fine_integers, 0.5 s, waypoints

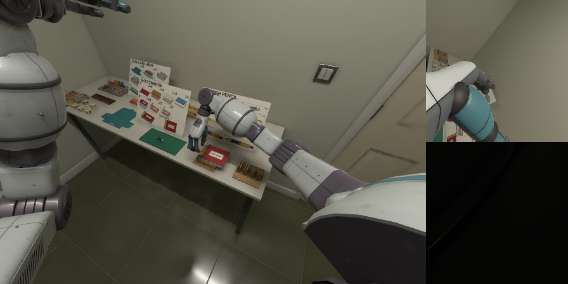R 663 -181 121, 0 1 -100, -53 85 0, 27, tips 21 34 153, 34 82 154, 9 82 154. L 717 18 692, 47 -83 -30, -86 -51 4, 119, tips 21 14 152, 30 -130 154, 6 -130 154. Base. Head -22 46. Camera 103 -30 749, 64 -26 -72, -38 -93 0
66325,-18145,12102,-8665,30163,88,2709,2147,3430,15326,3361,8182,15432,906,8176,15436,71676,1822,69159,18707,-10304,13326,11900,2139,1351,15194,2992,-12957,15361,577,-13007,15449,0,0,0,-3864,8031

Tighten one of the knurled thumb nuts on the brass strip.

66535,-17465,11904,-13318,28433,-10,2732,2162,3411,15328,3366,8203,15438,907,8176,15415,71670,1824,69162,18696,-10308,13323,11900,2134,1348,15195,2992,-12955,15362,577,-13005,15449,5,-15,1,-3875,8033
